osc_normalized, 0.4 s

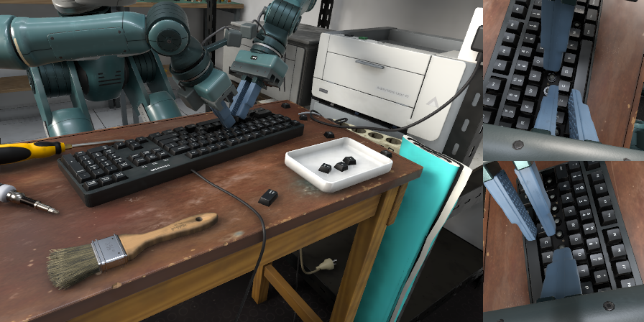R 450 36 36, 1 58 -82, 100 -1 1, 0. L 429 82 38, 7 -56 -82, -100 0 -9, 14. Base. Camera 921 -359 289, -64 60 -49, 65 75 7

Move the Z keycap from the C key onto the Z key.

[0.000, 0.000, 0.000, 0.000, 0.000, 0.000, 1.00, 0.000, 0.001, 0.010, -0.002, -0.027, -0.006, 0.92, 0.000, 0.000, 0.000]
